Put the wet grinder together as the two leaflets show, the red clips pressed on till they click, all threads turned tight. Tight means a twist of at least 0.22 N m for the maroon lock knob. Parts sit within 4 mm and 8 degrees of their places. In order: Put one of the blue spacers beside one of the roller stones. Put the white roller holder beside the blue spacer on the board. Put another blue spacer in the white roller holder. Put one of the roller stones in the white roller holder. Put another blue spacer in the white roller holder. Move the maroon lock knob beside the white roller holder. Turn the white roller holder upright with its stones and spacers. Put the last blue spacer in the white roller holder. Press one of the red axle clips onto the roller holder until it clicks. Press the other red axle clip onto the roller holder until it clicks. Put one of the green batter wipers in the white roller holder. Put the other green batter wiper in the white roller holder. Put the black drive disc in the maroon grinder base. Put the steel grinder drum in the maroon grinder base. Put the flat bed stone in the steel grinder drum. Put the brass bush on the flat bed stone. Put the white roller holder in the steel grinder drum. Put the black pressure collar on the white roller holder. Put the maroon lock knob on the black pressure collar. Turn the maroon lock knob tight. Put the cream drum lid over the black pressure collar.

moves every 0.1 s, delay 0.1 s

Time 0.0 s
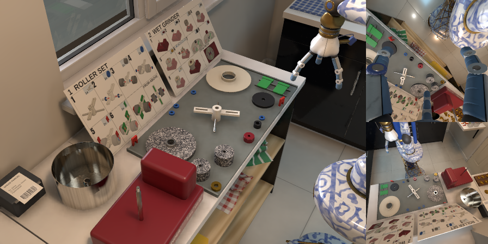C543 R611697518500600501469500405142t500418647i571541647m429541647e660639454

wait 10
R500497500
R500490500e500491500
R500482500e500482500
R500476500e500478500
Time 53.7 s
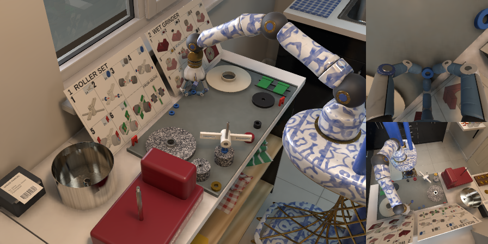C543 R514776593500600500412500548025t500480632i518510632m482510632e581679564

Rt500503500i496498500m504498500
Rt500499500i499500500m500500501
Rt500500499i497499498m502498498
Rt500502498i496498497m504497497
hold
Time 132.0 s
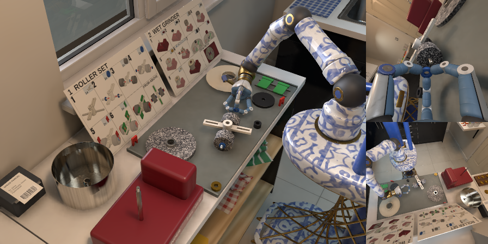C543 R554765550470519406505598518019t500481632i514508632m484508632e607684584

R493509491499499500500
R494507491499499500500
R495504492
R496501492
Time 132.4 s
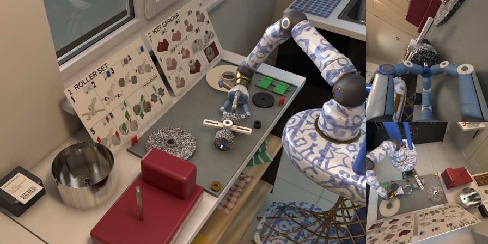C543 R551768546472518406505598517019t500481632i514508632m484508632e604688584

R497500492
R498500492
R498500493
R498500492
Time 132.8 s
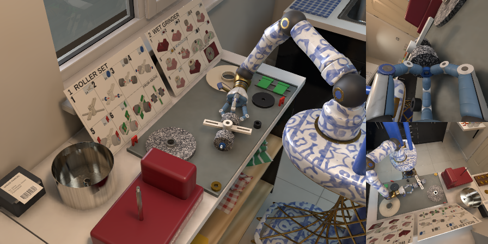C543 R550768544472518406505598517019t500481632i514508632m484508632e603687583

R498500493t500501499i498499499m502499499
R499500495
R499500496
Ri497499498
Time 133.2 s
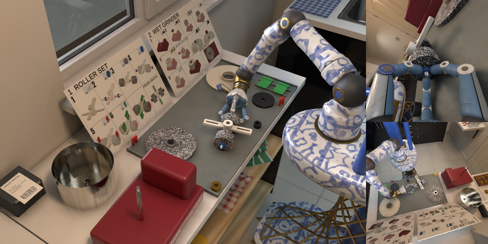C543 R549768541472518406505598517019t500481631i515508632m484508632e603687583

Rm503498498
Ri496498498m504498498
Rt500502500
hold
hold
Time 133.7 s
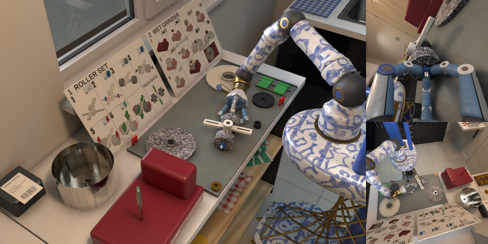C543 R549768541472518406505598517019t500482631i514508632m484508632e603687583

Rt500501500i498499499m502499499
Rt500500499i499500500m500499500
Rt500499500i501500500m499500500
Rt500498500i502501500m499501500
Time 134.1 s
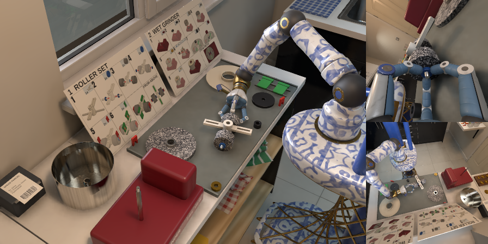C543 R549768541472518406505598517020t500481631i515509633m484508633e603687583

Rt500497501m498501500
Rt500496501i503502500m497502500
Rt500495501
hold
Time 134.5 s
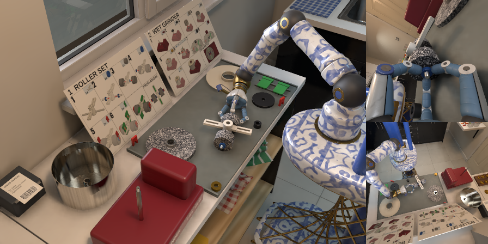C543 R549768541472518406505598517025t500479630i517510633m481510633e603687583

Rt500496501
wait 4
Rt500499501
hold
hold
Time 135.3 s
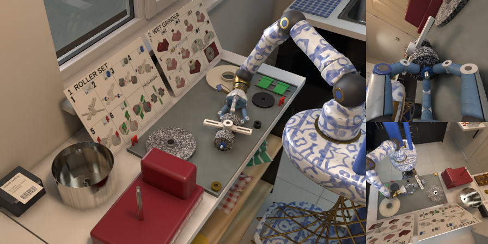C543 R549768541472518406505598517029t500476631i519511633m480510633e603687583

R501498504t500500501
R503496509
R504492513t500501501i501501500
R504488513500499501500i502501500m500501500
R503481509
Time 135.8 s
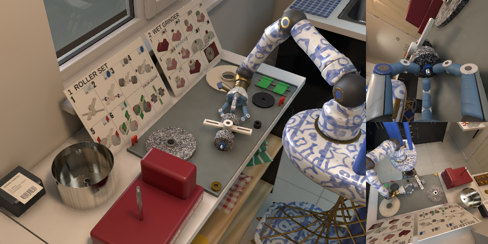C543 R550766544472518406505598517029t500476632i519511633m480510633e604686583

R501476504500500500500
R500479500
R500486500
hold
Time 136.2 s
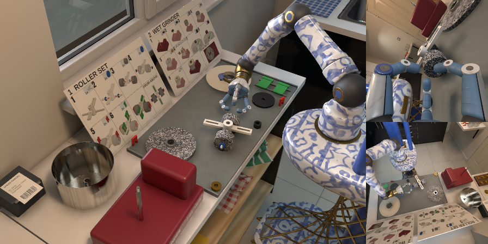C543 R551757546472518406504598518030t500476632i520512633m480511633e606678581

R500498500
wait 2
Rm499501500
Rt500493506i506503506m494504506
Rt500477514i521512514m478513514
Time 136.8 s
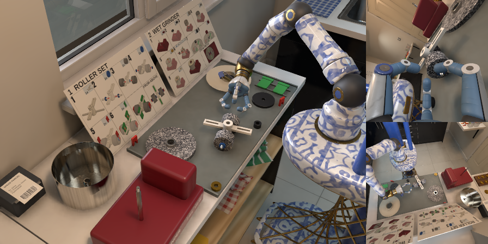C543 R551756546472518406504598517033t500475634i521512634m479512634e606678581

Rt500459515i536521515m464521515
Rt500452508i542525508m458524508
Ri529517501m472516501
Rt500481497i517510497m483510497
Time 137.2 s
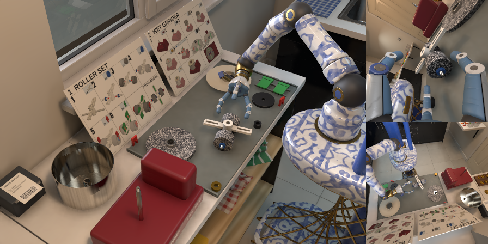C543 R551756546472518406504598517123t500430649i560535649m440535649e606678581

Rt500493498
hold
hold
R503498501503499500500t500506500i498499500m502499500
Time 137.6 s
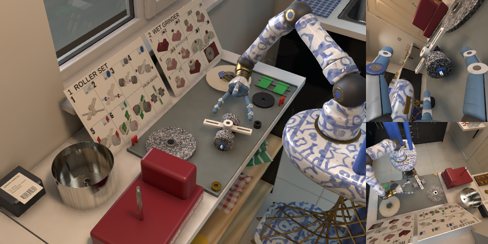C543 R551756546472518406504598517142t500418646i570541647m430541647e606678581

R507495501506498501500t500514500i493496500m507496500
R511492502509497501500i490494500m510494500
R515490503512496501500t500509500i490494500m510494500
R518488504515494502500t500506500i491494500m509495500
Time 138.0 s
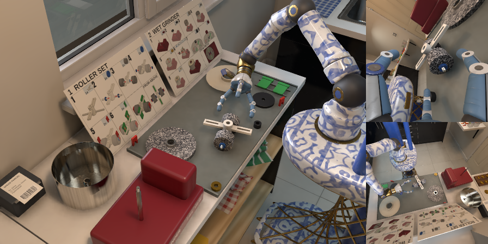C543 R554754547475527407502596527125t500431647i562536647m438536647e607673579

R520488504517493502500i491494500m510495500
R522490506518493502500t500504500i490495500m510494500
R523492507518492502500t500505500i490495500m510494500
R524494508518492502500t500507500i490495500m510494500
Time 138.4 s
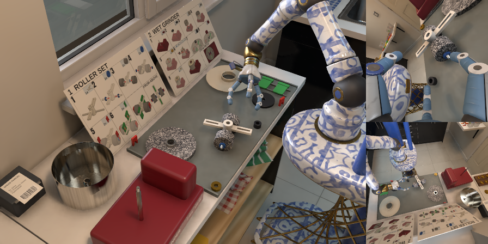C543 R563750549482549415496586551104t500437647i551529647m450529647e611657571

R525496509519491502500t500508500i490494500m510494500
R525496511519490502500t500508500i490494500m510494500
R525496512518490502500t500508500i490494500m510494500
R525496512517490503500t500508500i490494500m510494500
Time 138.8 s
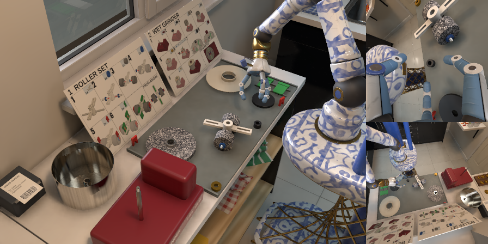C543 R574749554490570430485569571080t500446647i539523647m461522647e616645561

R525496512517490503500t500508500i489494500m511494500
R525497512517489502500t500511500i495497500m505497500
R524497512517489502500t500512500i495497500m505497500
R524497513517488502500t500512500i497498500
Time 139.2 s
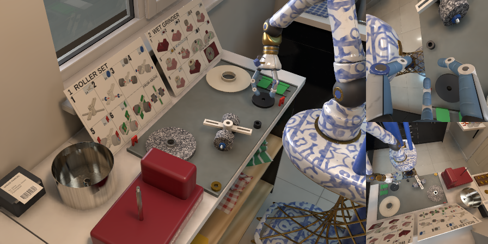C543 R585748560495585448470548582057t500458647i529517647m471517647e621636551

R524497513517488502500t500503499i495497498m505497498
R523497512516488501500t500511497i483490494m516491494
R522498512516488501500t500504500i499500500m501500500
R521501511516488502500t500508498i494496498m506496498
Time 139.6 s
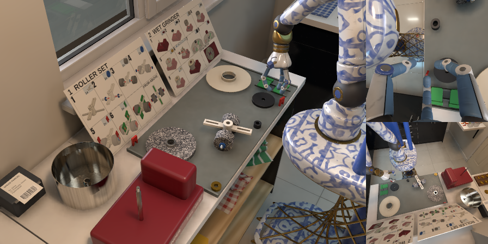C543 R597748567500596473452524585032t500471645i518511644m482511644e627629537

R520505510516487502500t500499502i508504503m492504503
R518509509514488501500t500499501
R515512508512490501500
R511513505509492501500
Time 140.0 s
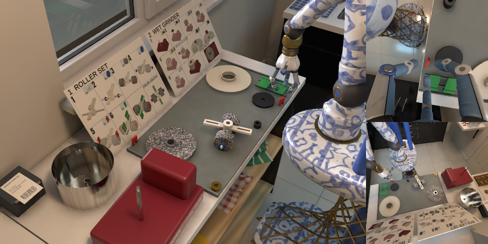C543 R604751571500600493438505578042t500470647i525514647m475514647e630626532

R508513503507494500500i501501500m499501500
R505512502
R502510501
R501506500501500500500
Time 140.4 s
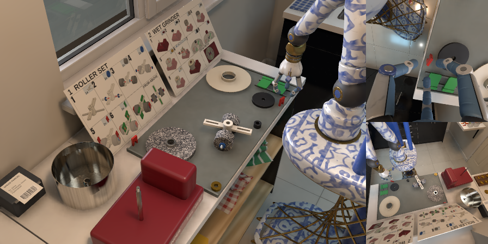C543 R607757572500600499434501575044t500470647i526515647m474515647e629627534

R500503500
hold
R500501500
hold
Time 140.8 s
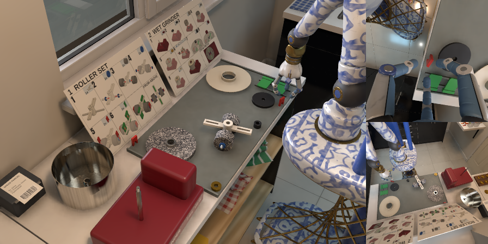C543 R607758573500600500434500575044t500470647i526515647m474515647e629627534

hold
hold
R500504498
R500510497500499500500
R500516498
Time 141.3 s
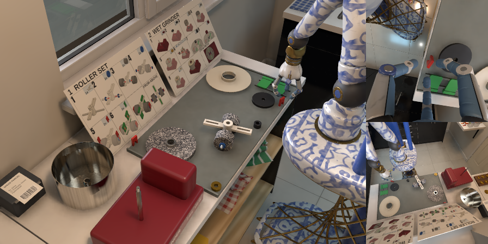C543 R607759572500600500434500575044t500470647i526515647m474515647e629627535

R501518498
R501515499
R501510499
R500505500
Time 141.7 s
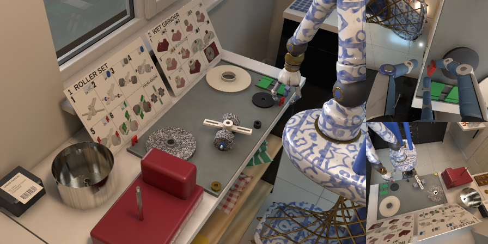C543 R607766571500600500433500574044t500470647i526515647m474515647e626630541

R500503500
hold
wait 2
Ri492496500m508495500
hold
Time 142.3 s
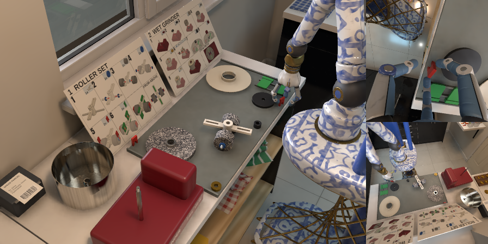C543 R607767571500600500433500574044t500470647i526515647m474515647e625631543

Rm507496500
hold
Ri497498499m504499499
Ri496497499m505499499
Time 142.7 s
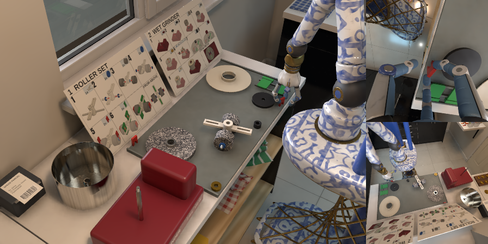C543 R607767571500600500433500574034t500470647i520511647m480511647e625631543

Ri494497498m507498498
Ri493497498m507499498
Ri492498497m508499497
Ri491500497
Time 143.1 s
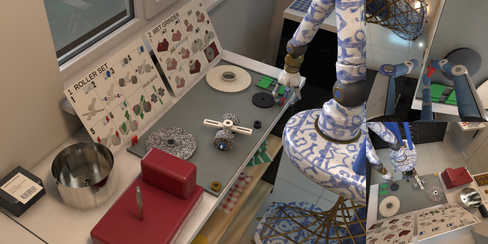C543 R607767571500600500433500574032t500470647i519509647m481510647e625631543

hold
hold
R500491500
R499482500500499500500
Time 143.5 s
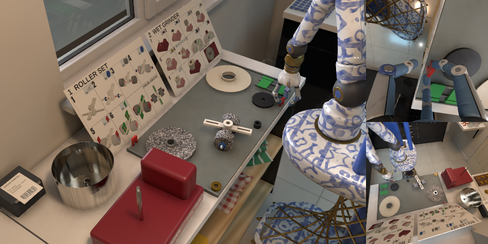C543 R607767571500600500433500574032t500470647i519510647m481510647e626630541

R495472498500494500500
R489466496499489500500
R482464493499482500500
R477467490500476500500
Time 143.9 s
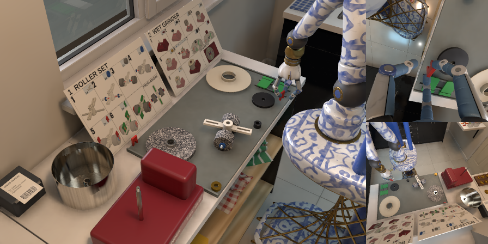C543 R604754570500600500425500566032t500470647i519510647m481510647e630626529

R475478489500473500500
R474489489499473500500
R474495490499473500500
R474497490500472501500
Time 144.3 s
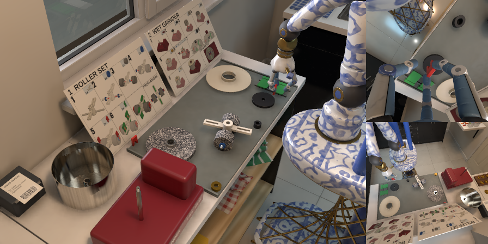C543 R595746566501600500407500537032t500470647i519510647m481510647e630625524

R475498489500473501500
R475497489499473501500
R475497489499473501500
R475497489500473501500
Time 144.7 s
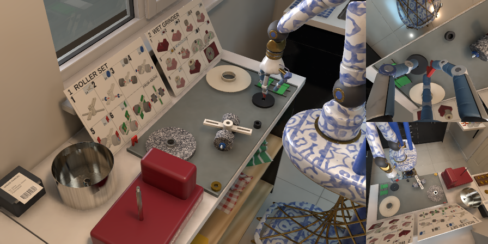C543 R582745561500600500400500492032t500470647i519510647m481510647e627625525

R475497489500473500500
R474498489500473500500
R474498489500474501500
R475499489500473501500
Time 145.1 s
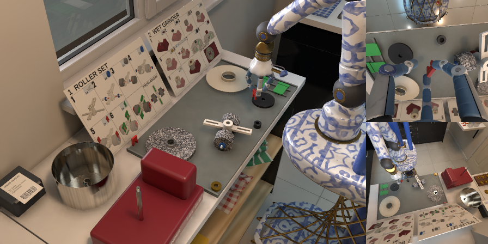C543 R571744556500600500411500453032t500470647i519510647m481510647e623626528

R475500490500473501500e491505513
R475503490499473501500
R475504490499474501500
R475506488500474501500
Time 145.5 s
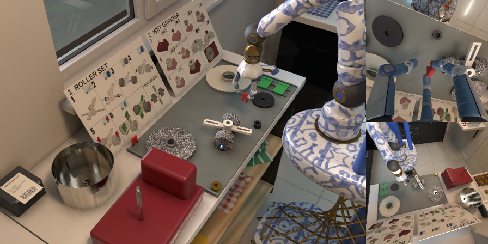C543 R561744552500600499437500422032t500470647i519510647m481510647e618629534

R477510489500475501500
R480513491500478500500
R487515495500487500500
R495515497500495501500
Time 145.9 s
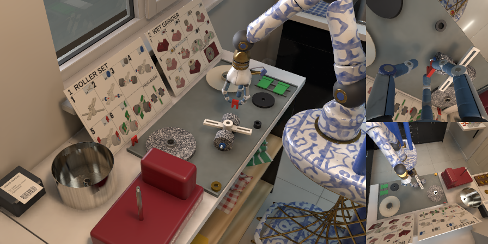C543 R551749548501600499467500406032t500470647i519510647m481510647e611634540

R500511499
R501506500
hold
hold
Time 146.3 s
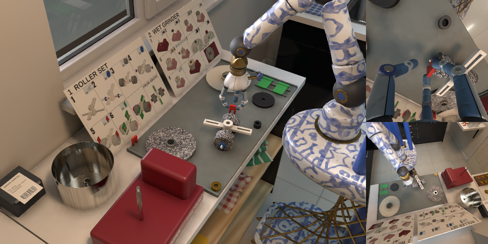C543 R551753547500600499469499405032t500470647i519510647m481510647e609635541

R500500500
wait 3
R500503499
R500508498
R500511498500501499500
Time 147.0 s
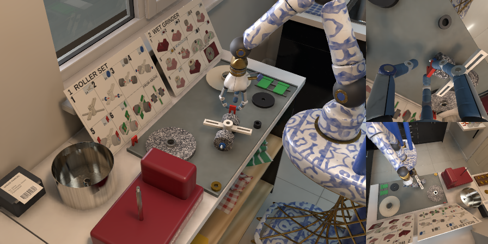C543 R551753547500600500468499405032t500470647i519510647m481510647e609635541

R500512498
R500511499
R500510499
R500507498
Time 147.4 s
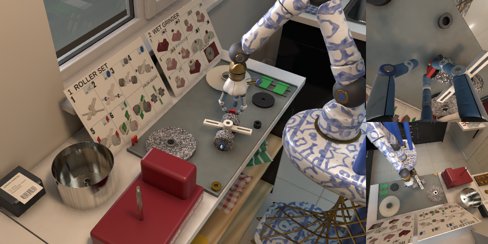C543 R551759546500600499468500405032t500470647i519510647m481510647e605637543

R500505498
R500504499
R500503500
hold
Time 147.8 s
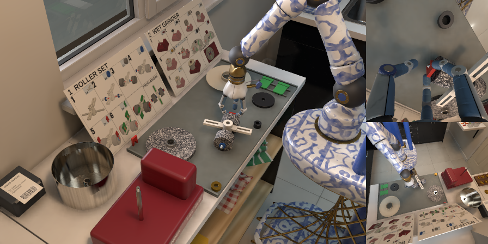C543 R551761546500600500468500405032t500470647i519510647m481510647e604638543

hold
hold
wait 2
Ri500501500m501500500
Ri499500500m501500500
